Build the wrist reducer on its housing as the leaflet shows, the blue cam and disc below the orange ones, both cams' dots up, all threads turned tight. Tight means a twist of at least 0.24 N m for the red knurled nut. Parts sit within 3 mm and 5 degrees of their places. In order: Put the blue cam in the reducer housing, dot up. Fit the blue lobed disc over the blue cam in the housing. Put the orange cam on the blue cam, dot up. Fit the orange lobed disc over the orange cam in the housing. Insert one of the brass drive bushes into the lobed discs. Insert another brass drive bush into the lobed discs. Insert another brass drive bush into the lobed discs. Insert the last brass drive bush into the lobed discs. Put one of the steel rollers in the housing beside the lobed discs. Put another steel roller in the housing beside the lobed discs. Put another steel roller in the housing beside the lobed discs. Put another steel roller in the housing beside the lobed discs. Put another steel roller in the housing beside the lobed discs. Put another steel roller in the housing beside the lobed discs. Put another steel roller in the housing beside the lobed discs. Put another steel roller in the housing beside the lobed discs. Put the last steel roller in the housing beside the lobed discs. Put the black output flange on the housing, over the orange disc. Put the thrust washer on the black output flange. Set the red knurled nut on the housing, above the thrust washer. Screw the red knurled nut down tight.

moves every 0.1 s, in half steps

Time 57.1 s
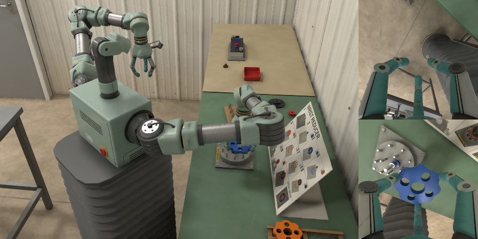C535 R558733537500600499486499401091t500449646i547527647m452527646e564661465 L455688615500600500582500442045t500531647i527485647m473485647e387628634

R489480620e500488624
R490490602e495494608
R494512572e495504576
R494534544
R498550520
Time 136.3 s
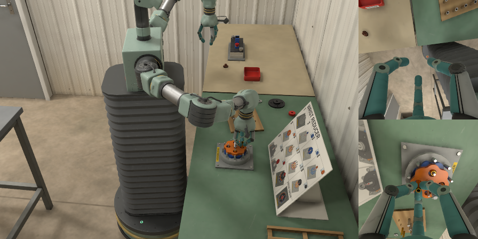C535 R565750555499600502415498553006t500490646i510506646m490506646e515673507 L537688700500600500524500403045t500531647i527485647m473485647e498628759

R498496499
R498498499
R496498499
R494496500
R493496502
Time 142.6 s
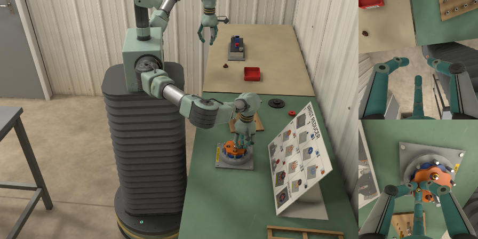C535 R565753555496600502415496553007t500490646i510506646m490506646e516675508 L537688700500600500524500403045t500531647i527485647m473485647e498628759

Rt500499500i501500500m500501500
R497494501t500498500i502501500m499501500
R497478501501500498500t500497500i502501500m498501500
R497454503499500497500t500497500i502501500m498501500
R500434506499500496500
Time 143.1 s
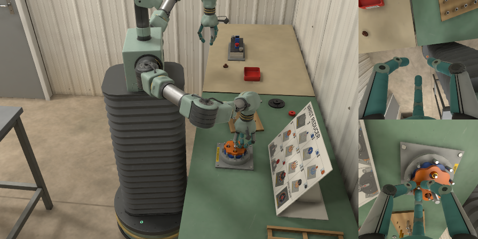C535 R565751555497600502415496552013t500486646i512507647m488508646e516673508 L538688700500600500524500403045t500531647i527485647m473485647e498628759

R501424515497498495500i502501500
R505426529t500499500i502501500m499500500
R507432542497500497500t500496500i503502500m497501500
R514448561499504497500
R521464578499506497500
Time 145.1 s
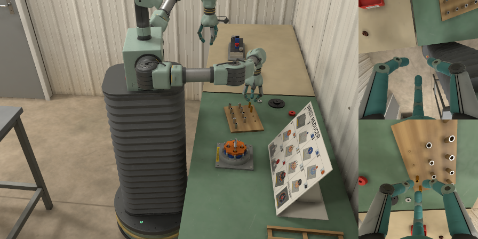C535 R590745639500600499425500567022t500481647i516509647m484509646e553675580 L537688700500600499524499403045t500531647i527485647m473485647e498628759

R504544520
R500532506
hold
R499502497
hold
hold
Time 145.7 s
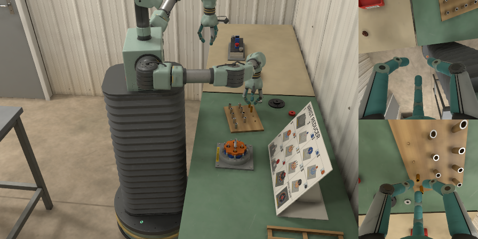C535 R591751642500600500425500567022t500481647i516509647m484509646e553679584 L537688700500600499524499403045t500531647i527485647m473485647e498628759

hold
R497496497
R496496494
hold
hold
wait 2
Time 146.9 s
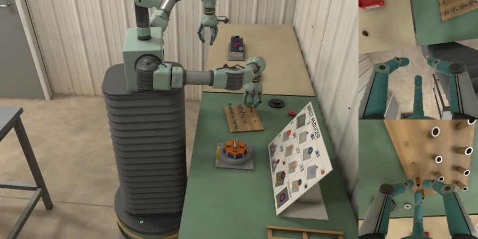C535 R591757642500600500427500568022t500481647i516509647m484509646e552683584 L537688700500600499524499403045t500531647i527485647m473485647e498628759

R496524499t500505500i496498500m503498500
Rt500506500i495497500m504498500
R499504497500498500500t500506500m504498500
R499498497t500506500i495497500m504497500
Rt500506500i495497500m504497500
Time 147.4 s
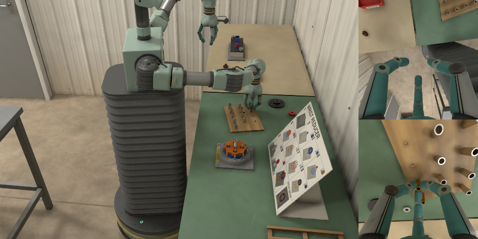C535 R591760642500600500426500567010t500489647i511506647m488507647e552685584 L537688700500600499524499403045t500531647i527485647m473485647e498628759

R496496499500498500500t500502499i499499499m501499499
R496494499t500505497i494496496m506497496
R496478499t500509494i489493492m511494493
R497456495t500511494i486492491m514492492
R492438485
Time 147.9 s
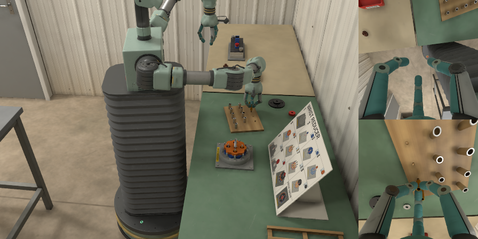C535 R591756642500600500425500567007t500490646i510506646m489506646e552683584 L537688700500600499524499403045t500531647i527485647m473485647e498628759

R486434470500502500500
R475444446
R466456422
R457468398
R451472384
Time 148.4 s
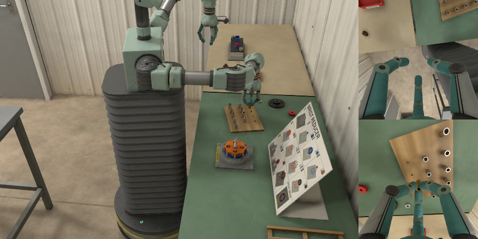C535 R585745628500600500426500567007t500490646i510506646m489506646e552675569 L537688700500600499524499403045t500531647i527485647m473485647e498628759

R447476376
R445476375
R445476375
R445476375
R446476374
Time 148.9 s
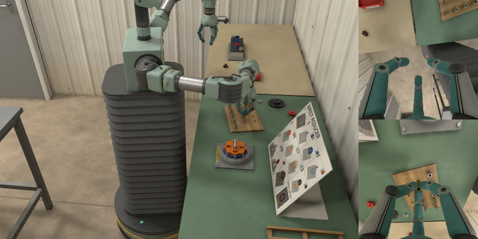C535 R574741601500600500426500567007t500490646i510506646m489506646e543671541 L537688700500600499524499403045t500531647i527485647m473485647e498628759

R448474374
R445476375
R447476378
R447478382
R453482392
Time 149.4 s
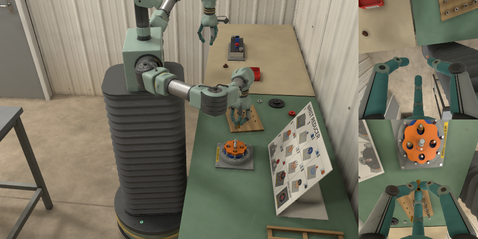C535 R563737577500600501426500567007t500490646i510506646m489506646e526668517 L537688700500600499524499403045t500531647i527485647m473485647e498628759

R461496412
R471516434
R483534461
R490542480
R496530494
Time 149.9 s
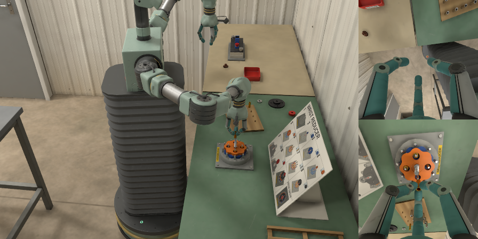C535 R558741563500600500426499567007t500490646i510506646m489506646e516670508 L537688700500600500524500403045t500531647i527485647m473485647e498628759

R498514499
hold
hold
hold
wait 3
R499498504
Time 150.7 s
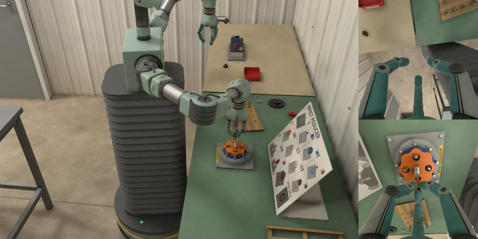C535 R558743563500600500426500567007t500490646i510506646m489506646e516671508 L537688700500600500524500403045t500531647i527485647m473485647e498628759

hold
hold
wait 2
R498498499
R499500497
R499504497
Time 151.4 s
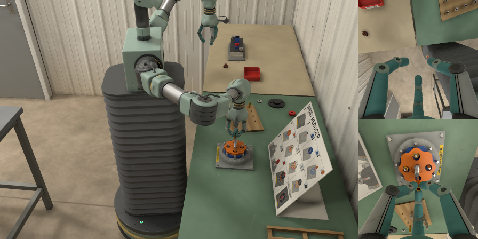C535 R558743564500600500426500567007t500490646i510506646m489506646e516671508 L537688700500600500524500403045t500531647i527485647m473485647e498628759

R499508497
R498510499
R498512499
R497512501
R497512501
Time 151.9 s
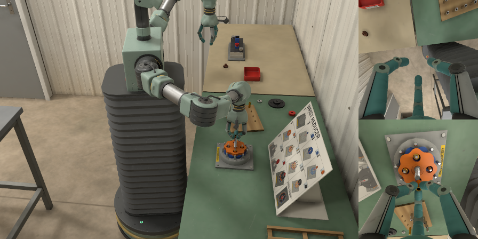C535 R558746563500600500426500567007t500490646i510506646m489506646e516673508 L537688700500600500524500403045t500531647i527485647m473485647e498628759

R497512501
R498512499
R498512499
R498512499
R497512501
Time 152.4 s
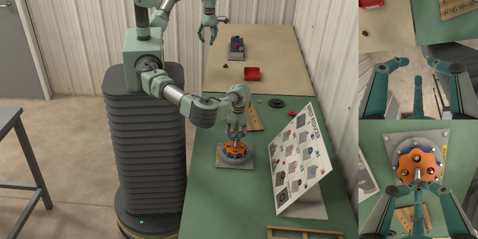C535 R558748563500600500426500567007t500490646i510506646m489506646e516674508 L537688700500600500524500403045t500531647i527485647m473485647e498628759

R497512501
R498498499i488493493
hold
hold
hold
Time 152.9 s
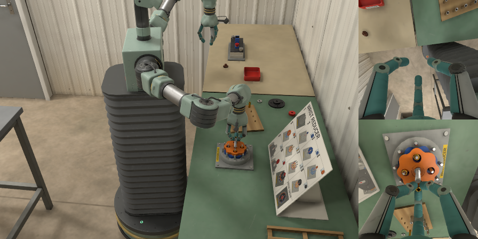C535 R558749563500600500426500567007t500490646i509506646m489506646e517674509 L538688700500600500524500403045t500531647i527485647m473485647e498628759

hold
hold
R496492501
R496486501
hold
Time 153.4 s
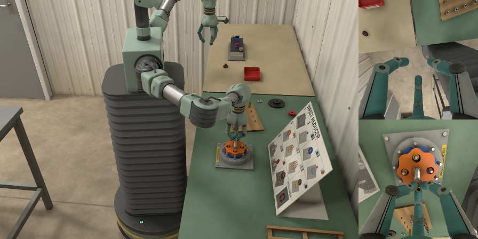C535 R558748563500600500426500567007t500490646i509506646m489506646e516674508 L537688700500600500524500403045t500531647i527485647m473485647e498628759

hold
hold
R498496499
hold
hold
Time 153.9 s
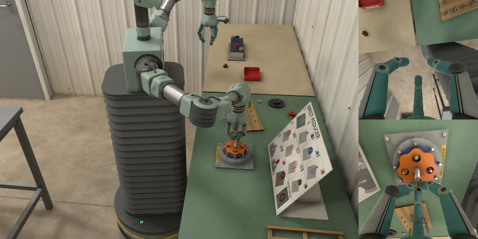C535 R558747563500600500426500567007t500490646i509506646m489506646e516674508 L537688700500600500524500403045t500531647i527485647m473485647e498628759

R497500501
R497502501503500499500
R497506501
R498508499
R497512501
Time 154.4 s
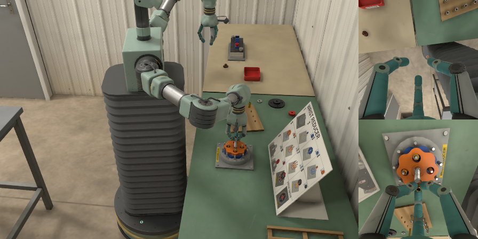C535 R558748563500600501426499567007t500490646i509506646m489506646e516674508 L537688700500600500524500403045t500531647i527485647m473485647e498628759

R497512501
R497514501
R498496499
hold
hold
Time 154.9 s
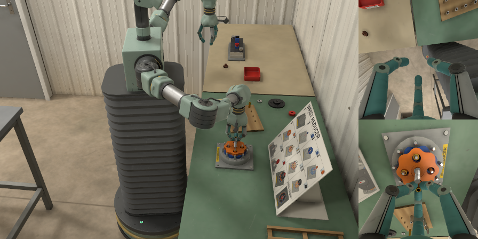C535 R558749563500600501426499567007t500490646i509506646m489506646e516675508 L537688700500600500524500403045t500531647i527485647m473485647e498628759

hold
hold
hold
R496490501498500499500
R496486501
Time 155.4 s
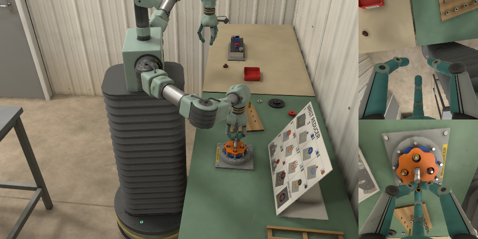C535 R558748563500600501426500567007t500490646i509506646m489506646e516675508 L537688700500600500524500403045t500531647i527485647m473485647e498628759

hold
R497492501
hold
hold
R498498499
R498500499502500501500
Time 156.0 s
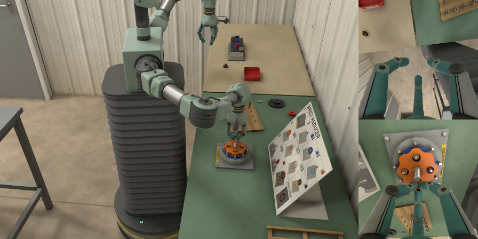C535 R558747563500600501426500567007t500490646i509506646m489506646e516674508 L537688700500600500524500403045t500531647i527485647m473485647e498628759

R498504499
R498508499i489494494m514492492
R497510501502500501500
R497512501
R497512501
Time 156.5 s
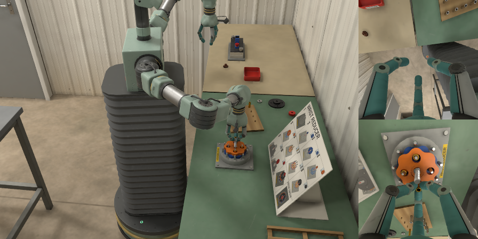C535 R558749563500600502426499567007t500490646i510506646m490506646e516675508 L537688700500600500524500403045t500531647i527485647m473485647e498628759

R498512499
R498512499
R497512501
R497510501
hold
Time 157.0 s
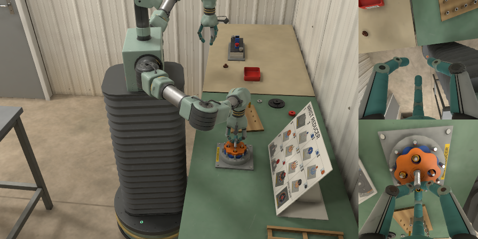C535 R558752563500600502426498567007t500490646i510506646m490506646e516677508 L537688700500600500524500403045t500531647i527485647m473485647e498628759

hold
hold
Rm512493493
Rt500505498i494497498m506496497
Rt500499500i501500500m500500501
R497498501500498500500t500498500i501501500m499501500
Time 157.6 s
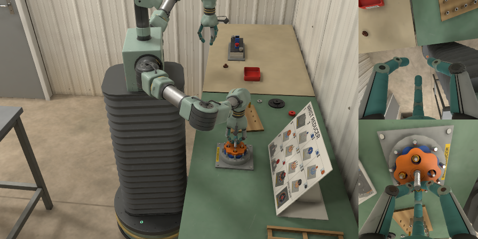C535 R558753563500600502426498567009t500488647i511506647m489507647e516677508 L537688700500600500524500403045t500531647i527485647m473485647e498628759

R497496501t500498499i502501499m498501499
R497478501498498499500t500497499i503502499m497502499
R499458504
R503444516496500499500t500497500i502501500m499501500
R509444532t500496501i503502501m498501501
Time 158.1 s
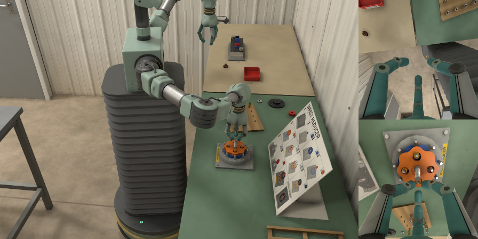C535 R558747565500600501425500566017t500484646i514508646m486508646e516674508 L537688700500600500524500403045t500531647i527485647m473485647e498628759

R517458558
R526476582
R534490603t500499500
R539496615m499500500
R541498622
